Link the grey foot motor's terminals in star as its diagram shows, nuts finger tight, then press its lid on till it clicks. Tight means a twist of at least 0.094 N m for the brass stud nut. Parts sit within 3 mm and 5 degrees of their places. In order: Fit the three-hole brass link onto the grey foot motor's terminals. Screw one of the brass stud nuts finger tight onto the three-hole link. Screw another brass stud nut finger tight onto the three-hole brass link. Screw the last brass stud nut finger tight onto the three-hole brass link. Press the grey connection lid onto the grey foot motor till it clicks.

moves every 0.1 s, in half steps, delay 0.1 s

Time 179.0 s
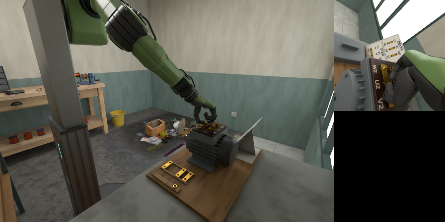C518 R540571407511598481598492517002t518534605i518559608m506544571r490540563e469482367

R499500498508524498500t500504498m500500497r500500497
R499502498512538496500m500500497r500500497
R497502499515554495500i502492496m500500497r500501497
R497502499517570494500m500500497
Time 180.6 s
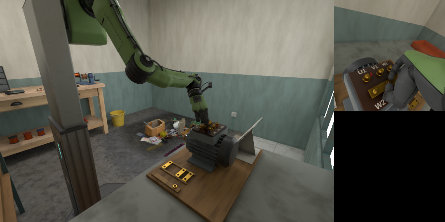C518 R539572407524596486480491402003t517534606i519558608m506546563r490543555e473510401

R502500504499528489500t501504498i500495497
R502500504499518494500t500501499i500498499
Rt500499500i500501500
R502500504499506498500t500497500i500502500
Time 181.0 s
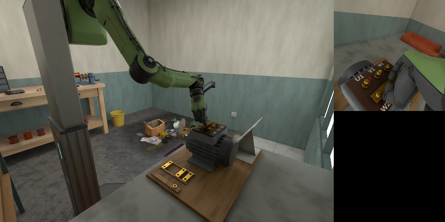C518 R539571407526595482467492406003t517534606i519558608m506546563r490543555e474511404

Rt500496501i500503500
Rt500496500i500504500
R498500501500500500500t500498500
R498500501501496502500i500503500m500499503r500499503
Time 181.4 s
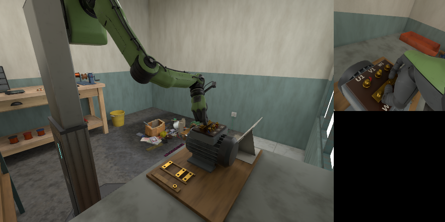C518 R540571408527595482465492407010t517529606i519563608m506546563r490543555e474511404

R497498499499480507500i499502500m500499506r500498506
R499498498501460515500t500501500m500500506r500498507
R500498496500432522500m500500506r500499506
R500498496496410527500m500499505r500499504
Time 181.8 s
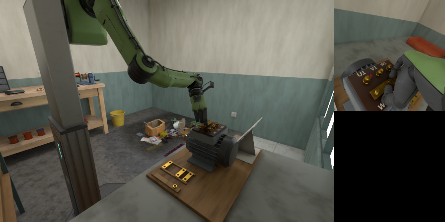C518 R539571408523597487485490402010t517529606i518565608m506545569r490541562e473510401

R500498496491394527500m500499504r500500503
R501498497488388524500
R502498499486384521500
R503500501484386517500t500504500i500495499
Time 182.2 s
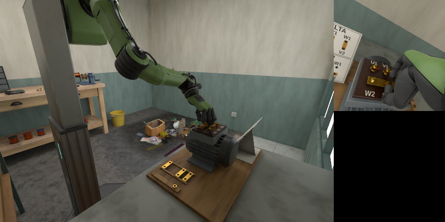C518 R539571407510599493566488426009t517530606i518565608m506544574r490540566e466501381

R503500501482390514500t500505500
R501502502481398512500i500495500
R501502502480414510500t500499500i500495500
R503504501483432506500t500497500i501495500
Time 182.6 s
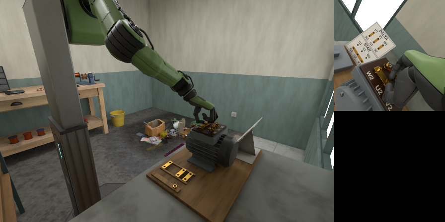C518 R539571407509599486599489489003t517534606i518560608m506544574r490540566e467487369

R502504499487450505500t500499499i500498499
R499502498490466503500t501502499i501497498m500500498r500500498
Rt501504498m500500497r500500497
R498500501500500500500t501505498i501495497m500500497r500500497
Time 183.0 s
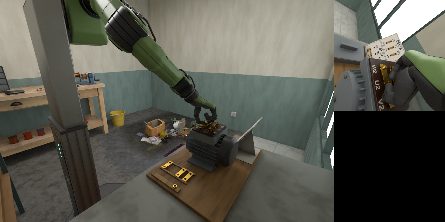C518 R540571406511598481598492516003t518533606i519559608m506544573r490541565e469483367

R498500501504512498500i501494497m500500497r500500497
R498500501508522498500t500504499i501493497m500500497r500500497
R498500501512538496500m500500497r500500497
R498500501515554495500m500500497r500500497
